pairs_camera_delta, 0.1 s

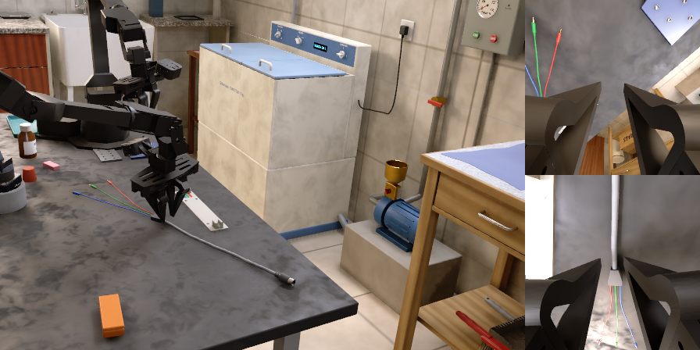R -199 79 1158, -9 86 49, -61 34 -71, 24. L -284 -139 1358, 8 92 37, 43 -37 82, 24. Camera 1346, 7 -92 -37

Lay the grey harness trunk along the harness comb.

R: position x=-1 y=+9 z=+5 rotation rx=+0.2 ry=+0.0 rz=+0.0
